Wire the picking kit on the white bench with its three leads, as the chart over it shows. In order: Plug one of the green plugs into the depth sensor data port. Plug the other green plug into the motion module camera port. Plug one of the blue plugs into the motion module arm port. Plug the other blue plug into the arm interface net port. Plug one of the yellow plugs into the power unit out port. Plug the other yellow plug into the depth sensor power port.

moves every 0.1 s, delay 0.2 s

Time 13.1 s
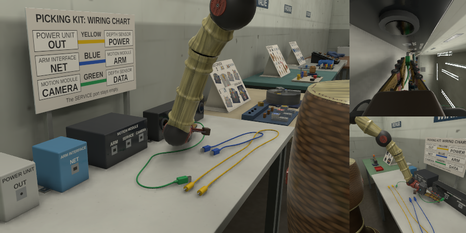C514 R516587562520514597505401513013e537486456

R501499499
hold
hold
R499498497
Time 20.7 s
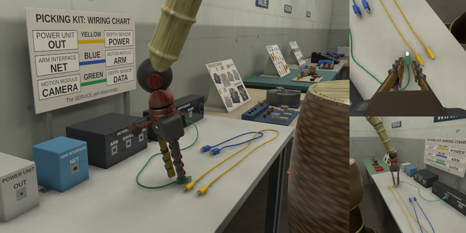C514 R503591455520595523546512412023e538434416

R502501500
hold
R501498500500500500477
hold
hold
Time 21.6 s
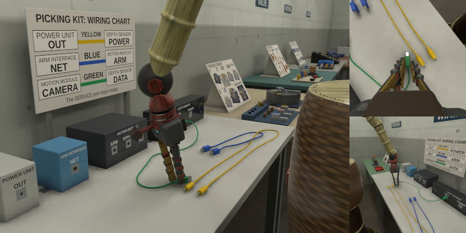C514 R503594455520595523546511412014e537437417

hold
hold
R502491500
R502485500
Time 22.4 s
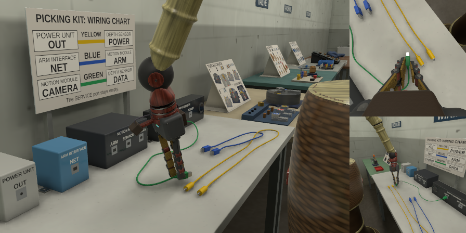C514 R503590455519595523546512412013e538433416

hold
R500492504501495499500
R499486508503489496500
R497482513505481493500
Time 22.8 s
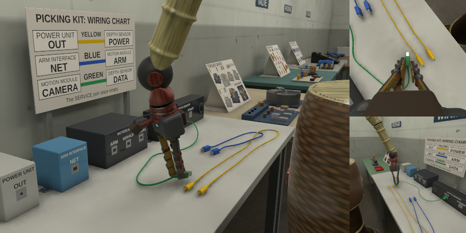C514 R503590455520595523546511412013e538434416

R496484516507476489500
R495486519507473487500
R495489520507473486500
R495491521507473485500
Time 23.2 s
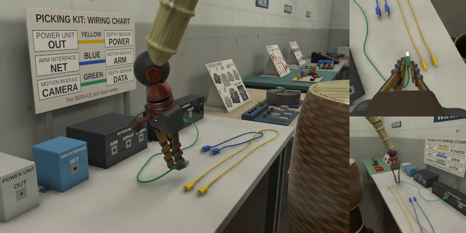C514 R501584461522591535570510429013e537432414

R496493522508474484500
R496494522508475483500
R496495522507476482500
R495496522507477480500
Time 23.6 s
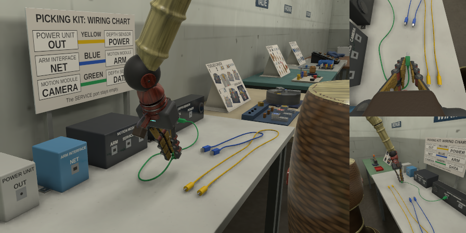C514 R499581469525582552592498460013e533436413

R495496523507477479500
R495498523507478478500
R495499523506479478500
R495500523506480476500
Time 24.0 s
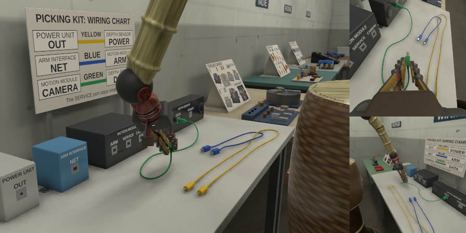C514 R496579478527569567596473489013e527442413

R494500523506481476500
R493501523507482475500
R493502522507483474500
R494504522507485473500
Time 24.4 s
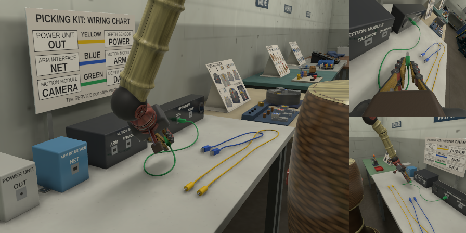C514 R493580488528554579582444510013e521452415

R493504522506486473500
R492505521506487472500
R490506520506488472500
R490508518507489472500
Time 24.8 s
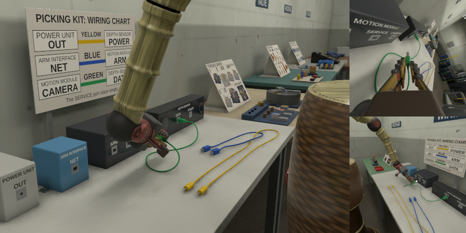C514 R489582497528536589552417518013e515465418

R489509517507491473500
R491508512505493478500
R494506508503496485500
R498502504502498492500
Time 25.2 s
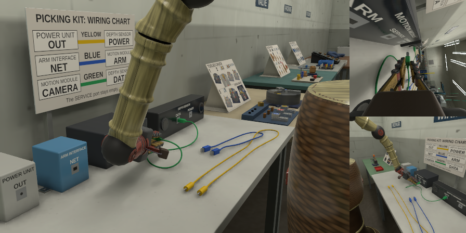C514 R484585504526518595515402514013e511481421

R501500501501499497500
hold
hold
hold
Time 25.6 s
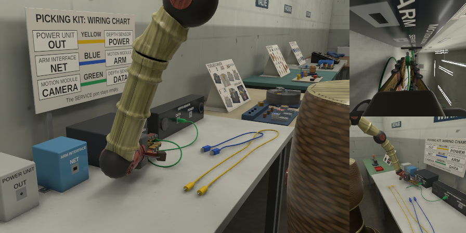C514 R483586505525513596504401512013e511484421

R497501504502498500500
R493502507503497500500
R492502507503497500500
R493500506502498500500
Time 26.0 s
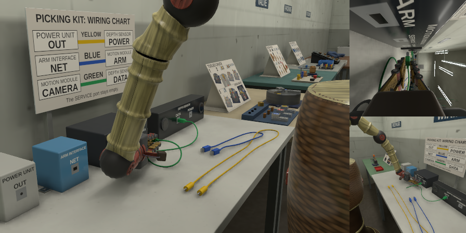C514 R482587505524512596504401512013e511485421

R493499505
R494498504
R494498504
R493498505500499500500
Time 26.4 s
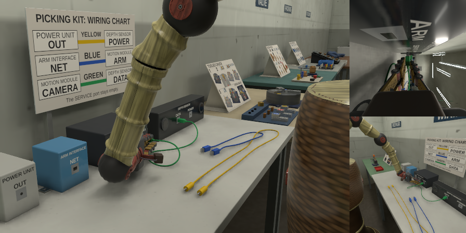C514 R479588508522509597503400508013e510489422

R491498506
R491498506
hold
hold
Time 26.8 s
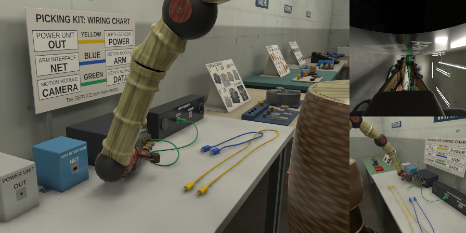C514 R477588509523508597503400508013e510491422

R499498501
R502498500
R503498499
hold
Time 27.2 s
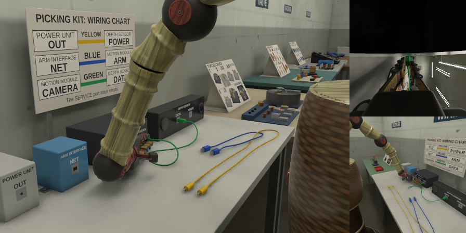C514 R476587509522509597503400508013e510491423

hold
R502498499500500500515
hold
hold
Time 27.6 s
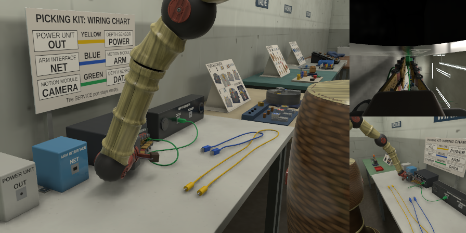C514 R476587509521509597503400508013e510490423

hold
hold
hold
hold
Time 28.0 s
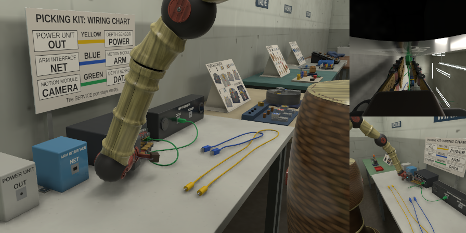C514 R476587509521509597503400508028e510490422

hold
R501498496
R500496488
R502490483497500499500
R506481484492502497500
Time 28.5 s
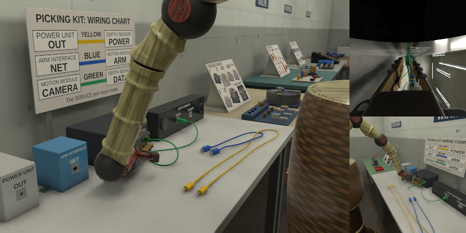C514 R476587508521509597503400508028e510489421

R512475490486504495500
R518475497479505493500
R522479502474505492500
R524482505471504492500
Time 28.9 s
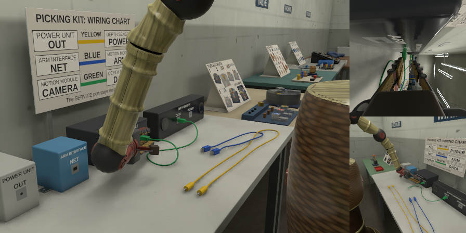C514 R478581502525520595498402521028e510471420

R524485507471503493500
R525488508470501494500
R526491509470499495500
R527492511470498496500
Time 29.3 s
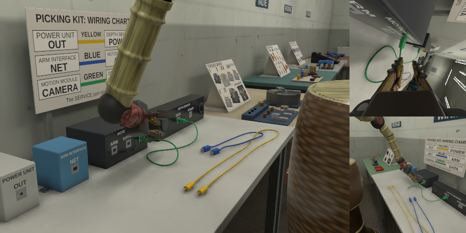C514 R486575504531547582491415552028e515452425

R528494512470496498500
R529495513470494499500
R530498514471493501500
R530499515472491502500
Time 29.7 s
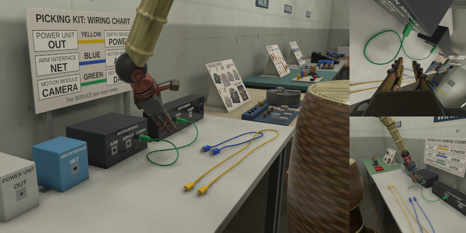C514 R498572508532577555483448583028e527431438

R531501515473489503500
R532503515473488505500
R533505515474487507500
R533507516476485509500
